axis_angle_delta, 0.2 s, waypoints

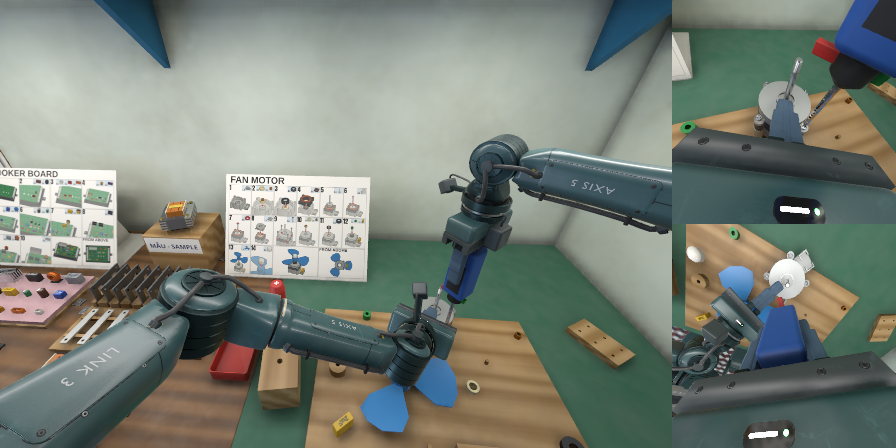R 511 -206 240, -1 0 -100, 60 -80 0, 42. L 532 -179 98, 78 -45 -44, -50 -86 -1, 0. Base. Camera 115 6 586, 84 4 -54, 5 -100 0

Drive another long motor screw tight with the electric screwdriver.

right position: 0.5 -0.9 1.0; rotation: 0.00 0.00 -1.00 1.0; gripper: 3.2
left position: -0.2 0.4 -2.5; rotation: 0.48 0.87 0.04 3.6
base: 0.0 0.0 0.0
